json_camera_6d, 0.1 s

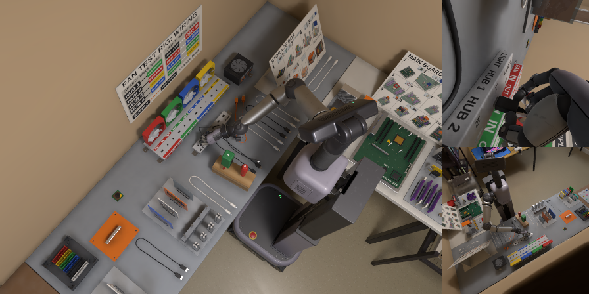R -87 -49 1737, -68 -19 71, -62 66 -41, 8, tips 13 27 90, 15 58 92, 6 38 53, -8 36 46. Base. Camera 2443, 5 -36 -93
{"arm": {"position": [-0.087, -0.049, 1.737], "rotation": [0.393, 0.723, 0.568, -0.623, 0.664, -0.414], "gripper": 0.008, "thumb": [0.013, 0.027, 0.090], "index": [0.015, 0.058, 0.092], "middle": [0.006, 0.038, 0.053], "ring": [-0.008, 0.036, 0.046]}, "base": [0.000, 0.000, 0.000]}

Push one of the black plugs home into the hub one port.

{"arm": {"position": [-0.088, -0.050, 1.730], "rotation": [0.535, 0.708, 0.461, -0.620, 0.700, -0.356], "gripper": 0.011, "thumb": [0.013, 0.022, 0.090], "index": [0.015, 0.057, 0.092], "middle": [0.006, 0.037, 0.055], "ring": [-0.008, 0.035, 0.048]}, "base": [0.000, 0.000, 0.000]}
